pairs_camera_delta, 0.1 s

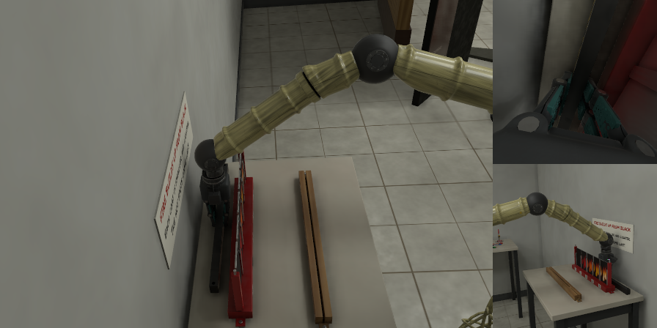R -79 157 1380, 7 78 62, 100 -4 -6, 21. Base. Camera 1009, -7 -77 -63

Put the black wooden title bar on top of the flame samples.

position x=-1 y=-14 z=-11 rotation rx=+0.1 ry=+0.0 rz=+0.1 grip=-21 | base forward=+0 left=+0 turn_left=+0.0
